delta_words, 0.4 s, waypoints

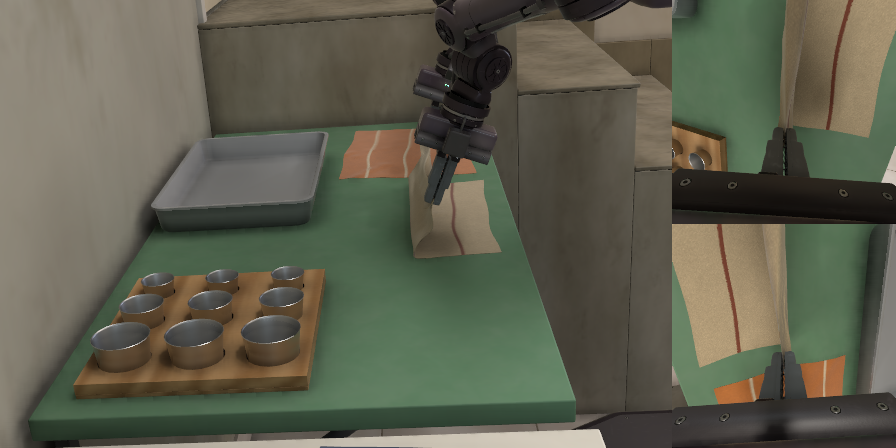R 131 463 1601, -37 93 2, -93 -37 6, 2. L 110 462 1295, -36 93 2, 93 36 -6, 2. Base. Camera 556, -3 36 93, 100 8 0

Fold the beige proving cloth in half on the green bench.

R down 1 near 1 close 2 L right 0 close 2 B500500500
